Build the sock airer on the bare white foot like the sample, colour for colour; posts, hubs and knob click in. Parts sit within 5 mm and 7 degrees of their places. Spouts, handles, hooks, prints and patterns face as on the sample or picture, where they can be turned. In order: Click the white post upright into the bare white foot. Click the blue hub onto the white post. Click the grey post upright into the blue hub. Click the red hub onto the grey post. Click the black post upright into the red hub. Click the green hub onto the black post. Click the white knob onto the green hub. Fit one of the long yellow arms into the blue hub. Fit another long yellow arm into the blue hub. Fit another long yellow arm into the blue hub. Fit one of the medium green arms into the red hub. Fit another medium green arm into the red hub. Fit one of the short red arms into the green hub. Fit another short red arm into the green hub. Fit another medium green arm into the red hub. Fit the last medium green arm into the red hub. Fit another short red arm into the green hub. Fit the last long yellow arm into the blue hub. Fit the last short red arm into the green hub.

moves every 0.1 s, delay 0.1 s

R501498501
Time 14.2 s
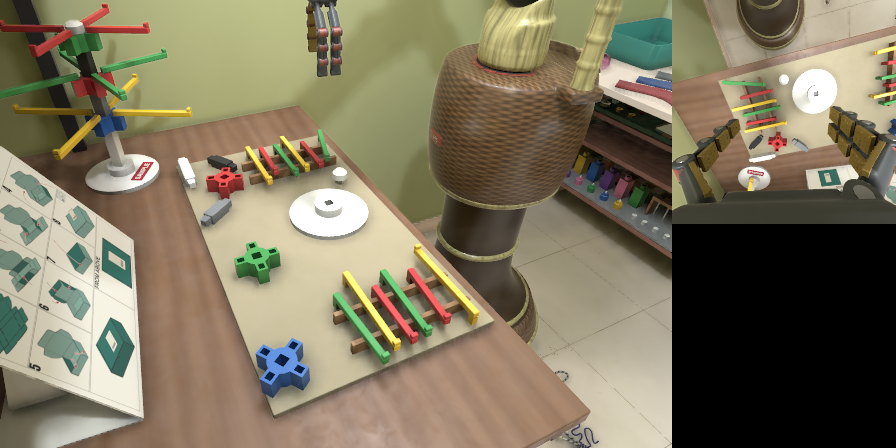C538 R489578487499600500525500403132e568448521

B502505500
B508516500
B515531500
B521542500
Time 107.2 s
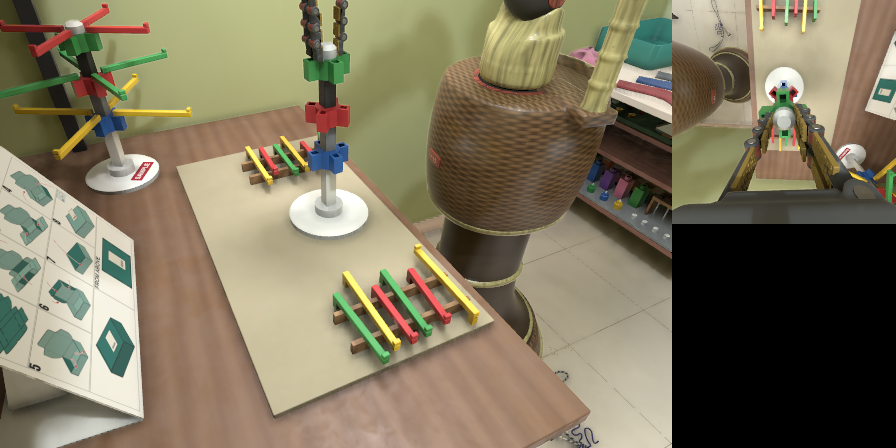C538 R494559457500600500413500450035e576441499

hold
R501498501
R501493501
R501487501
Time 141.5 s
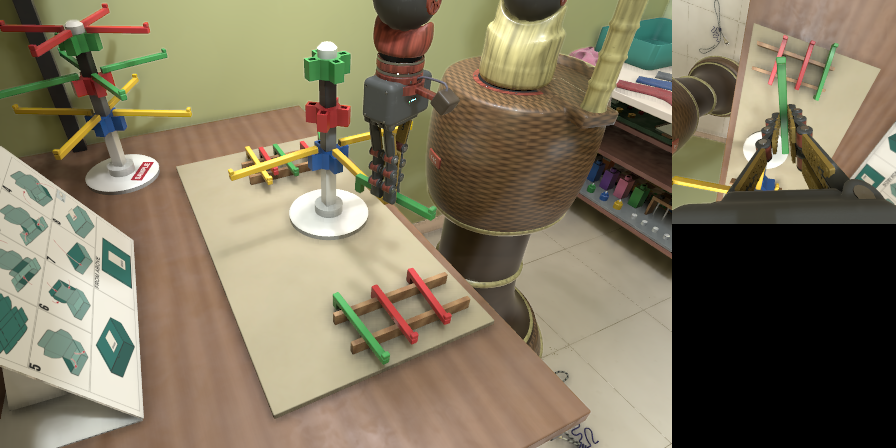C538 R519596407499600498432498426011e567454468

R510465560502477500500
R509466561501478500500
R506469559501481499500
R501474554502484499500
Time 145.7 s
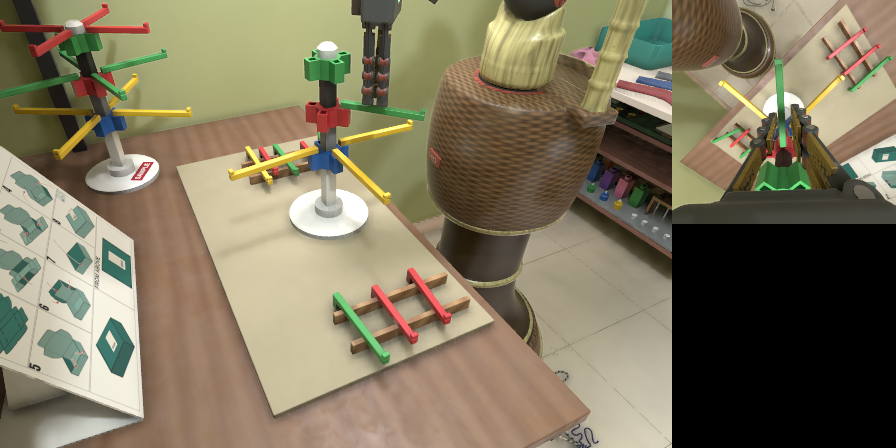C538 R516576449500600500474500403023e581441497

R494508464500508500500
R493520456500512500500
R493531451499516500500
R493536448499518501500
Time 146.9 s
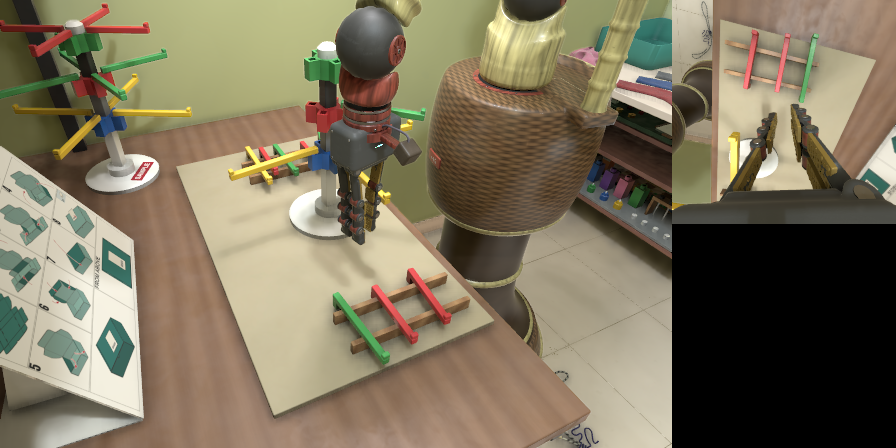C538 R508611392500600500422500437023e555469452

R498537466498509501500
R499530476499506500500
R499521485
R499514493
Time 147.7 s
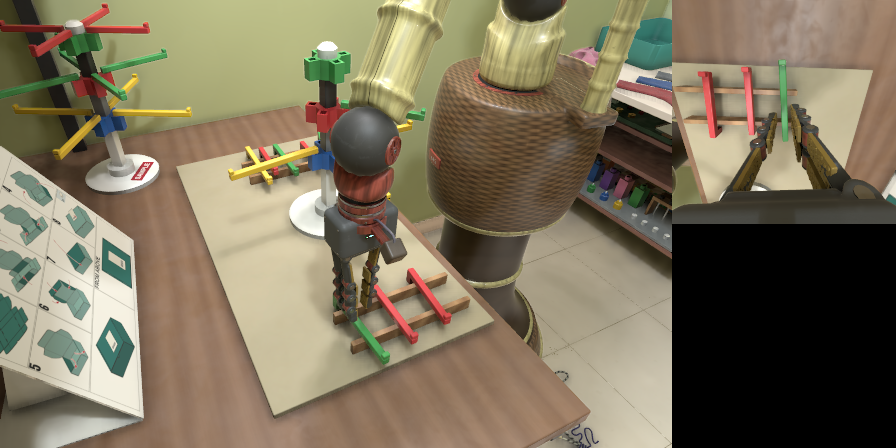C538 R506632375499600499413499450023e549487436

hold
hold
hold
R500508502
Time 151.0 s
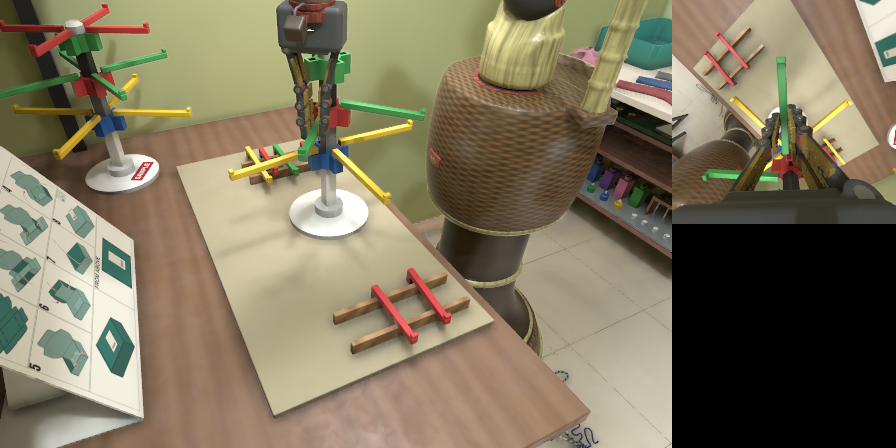C538 R489578424499600498402499521011e559452479

R500495524501502500500
R502499517
R502500510
R502499506
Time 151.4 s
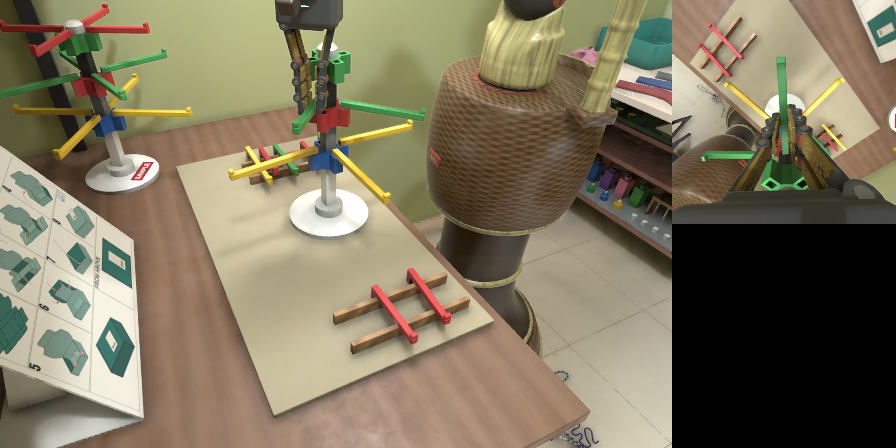C538 R488575433499600499403500525011e562449484

Re494499496
hold
hold
hold
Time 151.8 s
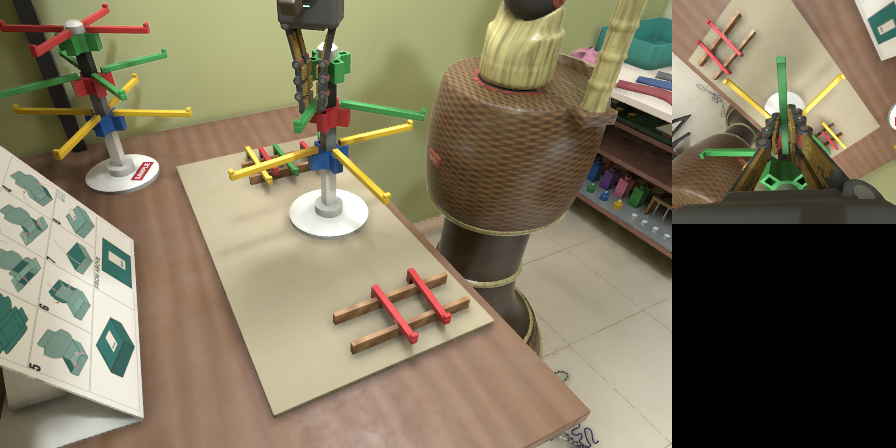C538 R488575435499600499403499525011e562448485

hold
R501501501
R500504501500501500500
R500508501
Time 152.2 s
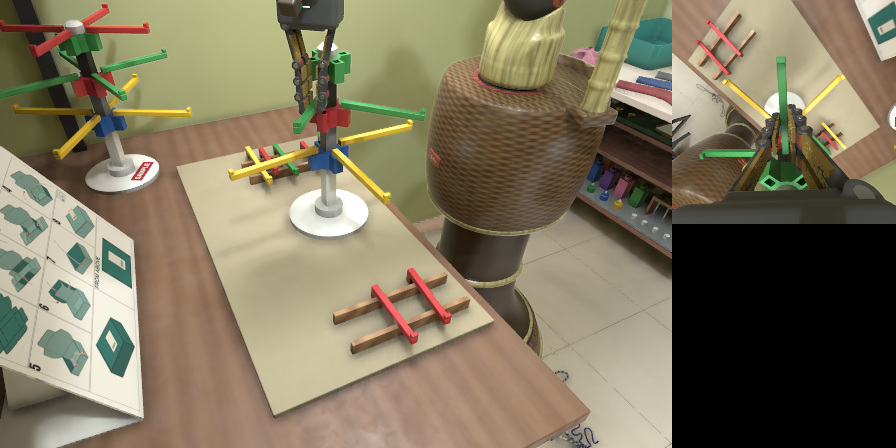C538 R488575435499600499403499525011e562448485

R500510501
R501512501
R501512501
R502508502
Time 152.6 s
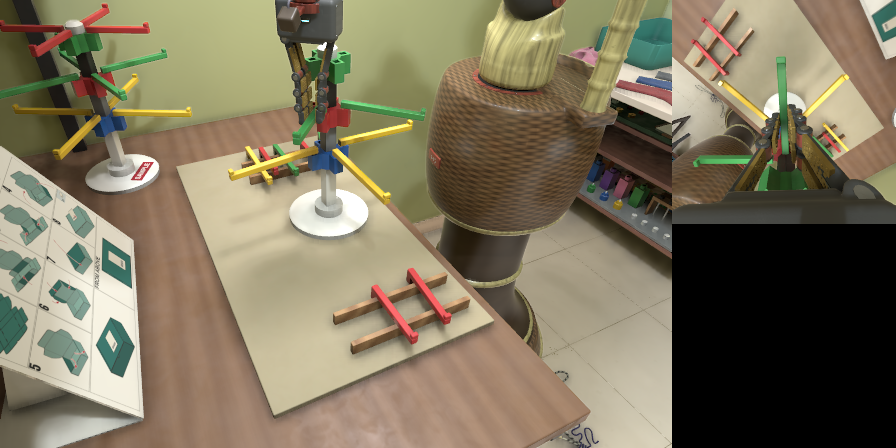C538 R488580434500600500403500526011e559450483

R501504502
hold
hold
hold
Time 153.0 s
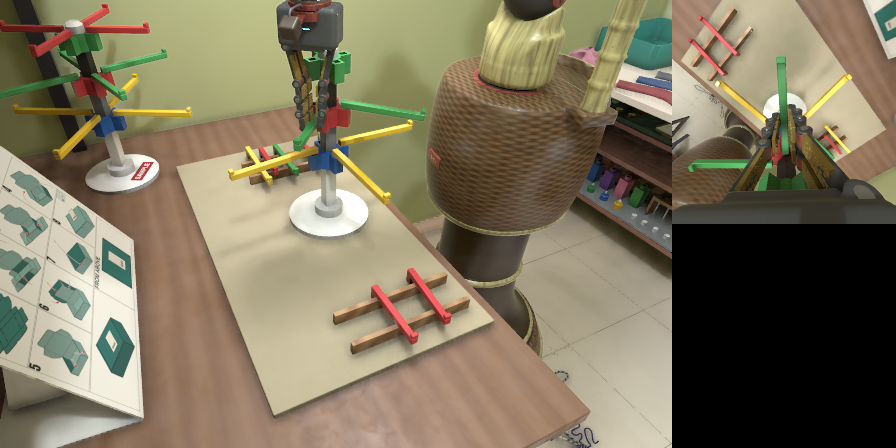C538 R488582435499600500403500526011e558451482

R501498501500500500511
hold
hold
hold
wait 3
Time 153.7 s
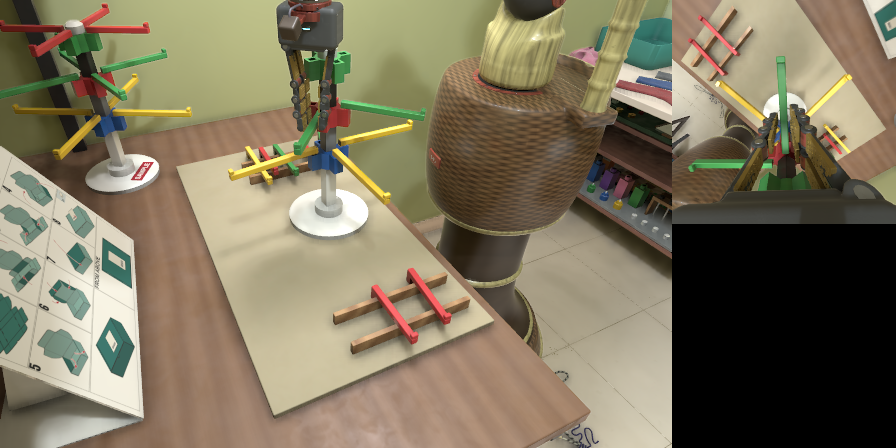C538 R488582434499600500403500526023e558451482

hold
R501494501
R501485501
R504478498500499500500
R510477493
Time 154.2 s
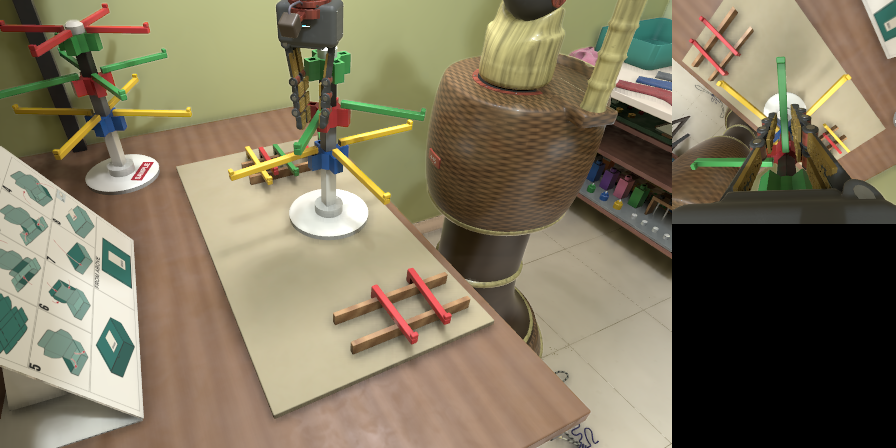C538 R488580434500600500403500526023e559450483

R517483485500497500500
R522493477500495500500
R525508470500491500500
R526523466500487500500
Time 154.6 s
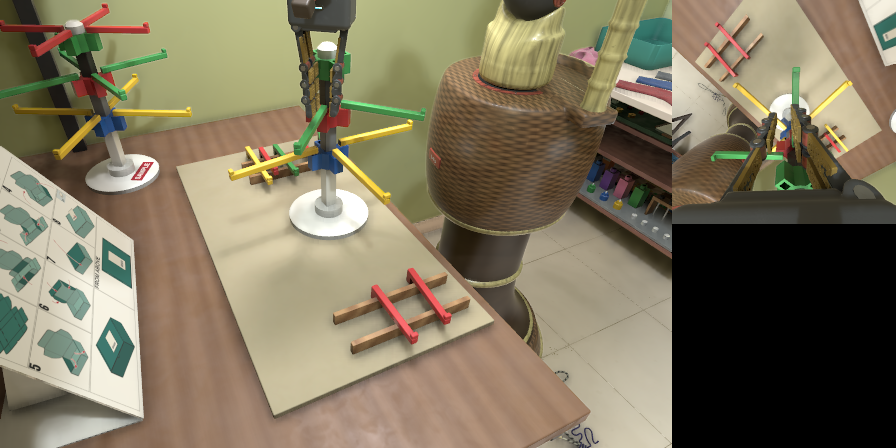C538 R494574429499600500403499522023e564448483

R526535463500483500500
R525543461499481500500
R524548460499480500500
R524550460499480500500
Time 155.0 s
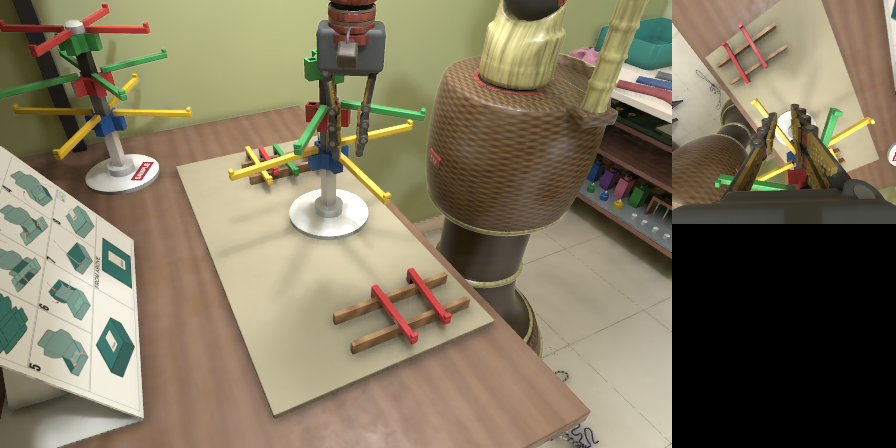C538 R504587413499600500400499501023e562453472

R524551460499481500500
R523550460498481500500
R522550462498482500500
R521549464498484500500
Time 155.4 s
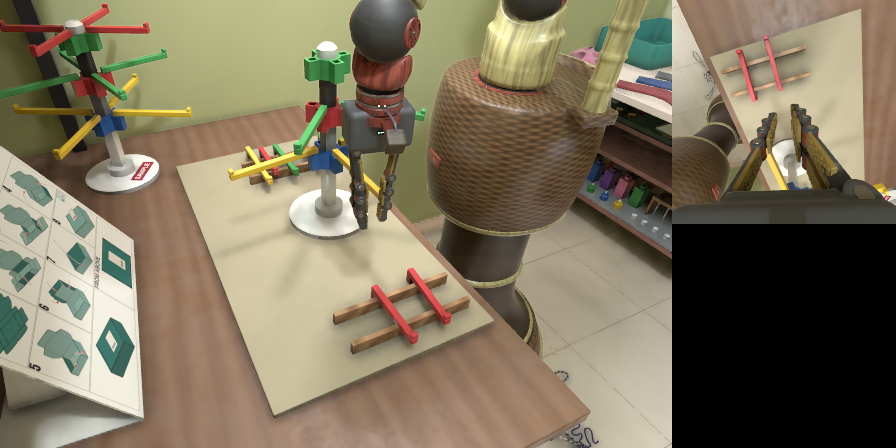C538 R513608396499600500403499474023e559464456

R518544469499488500500
R513536477499492500500
R508526486498496500500
R505517493
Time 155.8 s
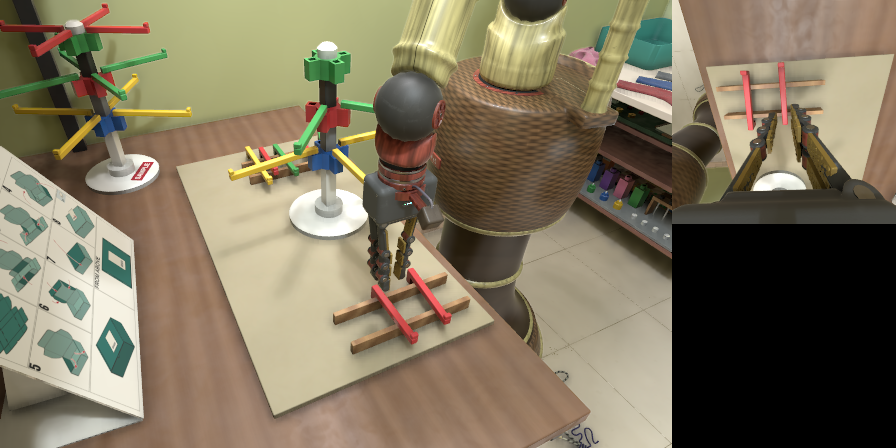C538 R520626383499600500409500458023e557477442

R502509498
R501504500
R500501500
hold
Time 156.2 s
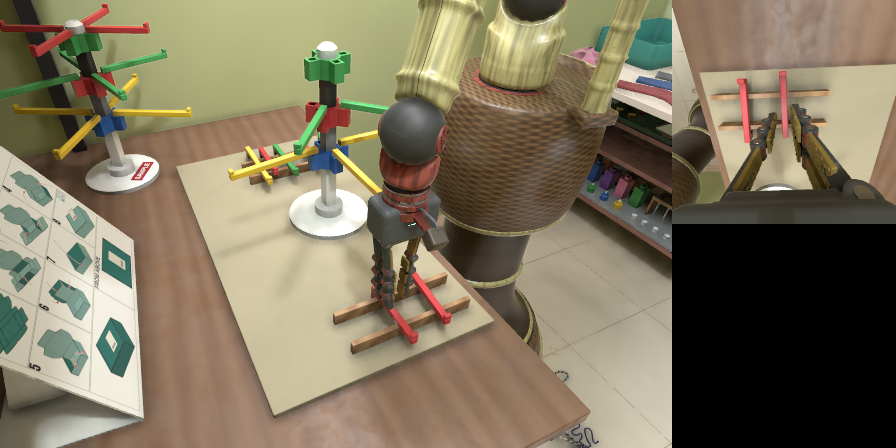C538 R521632381499600499410499457023e557481439

R501499501
hold
hold
R500503501500499501500
R500510501
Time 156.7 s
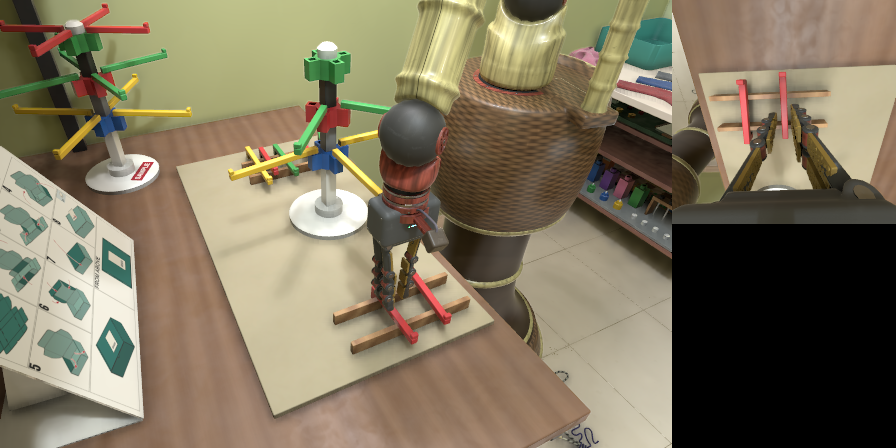C538 R521632381499600499410499457023e557481438

R501515501
R501516501500500500478
R501514502
R501510502
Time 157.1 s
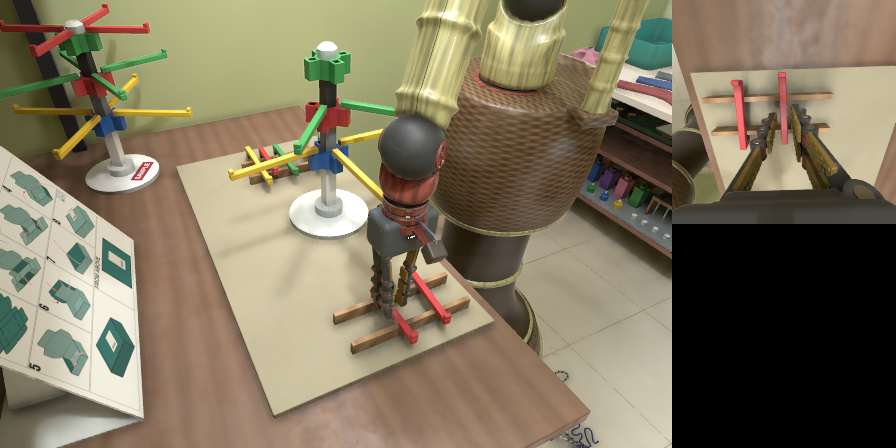C538 R521638380499600499410498456023e556485436

R501505501
hold
hold
hold
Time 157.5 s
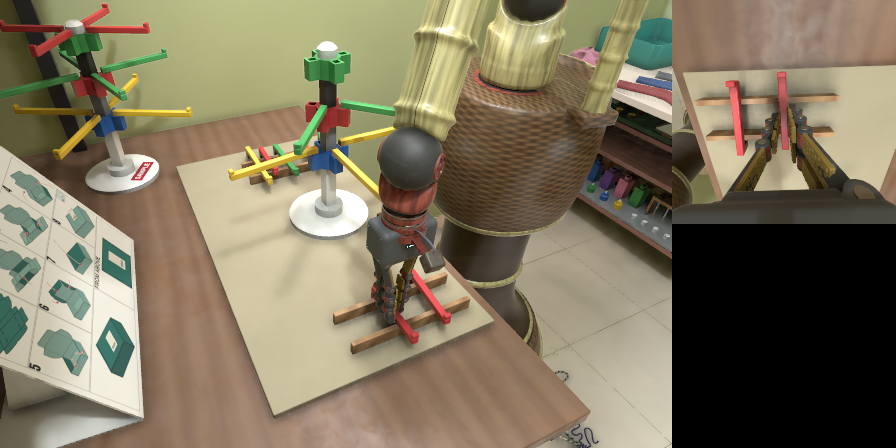C538 R521641381499600499410498456012e555487435

R500490501
R500479502
R499464504
R499455510
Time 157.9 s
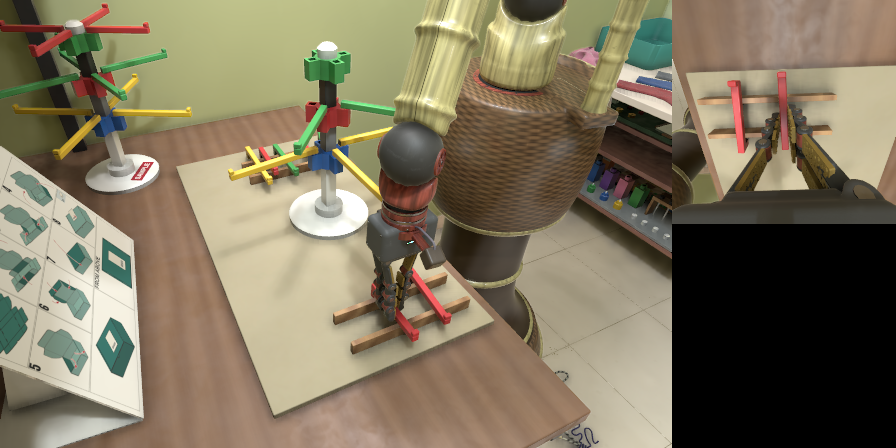C538 R521638380499600499410498456011e556485436

R495447518
R493443527
R492440532501499500500
R492440534501498500500
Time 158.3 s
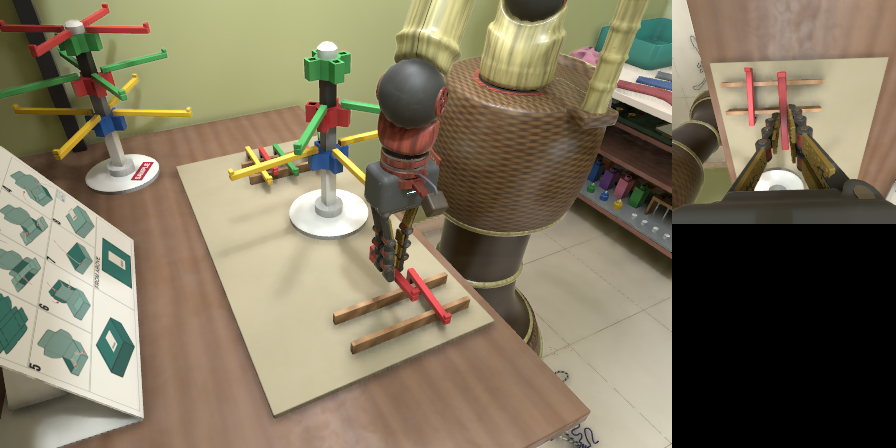C538 R520619387498600498410498456011e559471447

R491441535
R491442535501499499500
R491442535501498499500
R492441535
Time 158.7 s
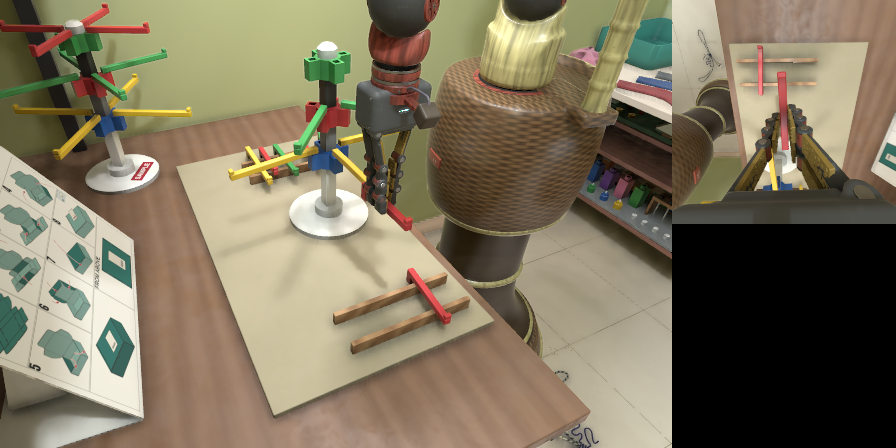C538 R516596401498600498411498454011e565457464

R492441536502498500500
R492441536
R491442537501498499500
R491444537
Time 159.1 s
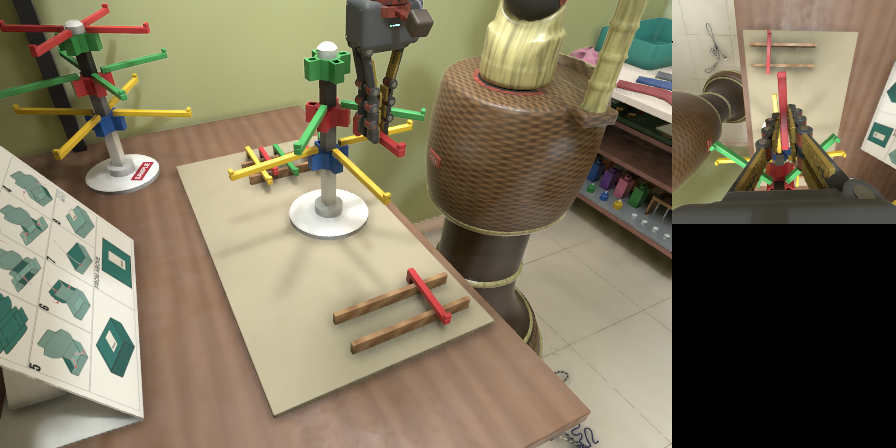C538 R513573415498600499412498452011e573446481

R490451537501499499500
R490459535
R489474532
R489486529
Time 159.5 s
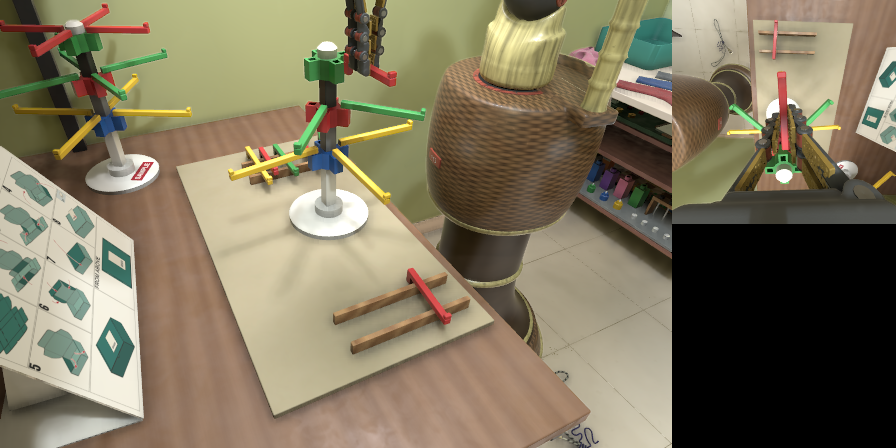C538 R509553429499600498413499450011e580441493

R491497522501499500500
R494501515
R498503509
R500502505
